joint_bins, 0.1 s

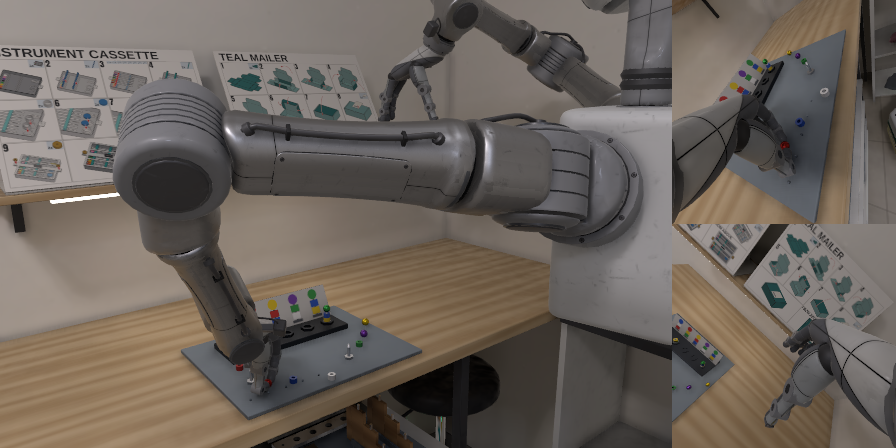R joints 102 65 -56 106 -95 97 -117, 545 -138 452, 0 0 -100, 100 0 0, 104, tips 9 -10 133, 25 112 135, 7 113 135, -11 113 131. L joints 82 78 -128 115 20 2 52, 529 288 12, 1 -2 -100, -50 87 -2, 2, tips 17 -37 123, 19 -65 124, 6 -47 79, -11 -43 71. Torso joints 746. Base. Camera -158 824 497, 67 -70 -23, -73 -69 -2

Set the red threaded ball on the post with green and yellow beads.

128 128 128 128 128 128 128 255 128 128 128 128 128 128 128 128 128 128 128 128 125 133 137 136 130 114 136 0 129 127 128 128 128 128 128 128 128 128 128 128 128 128 128 128
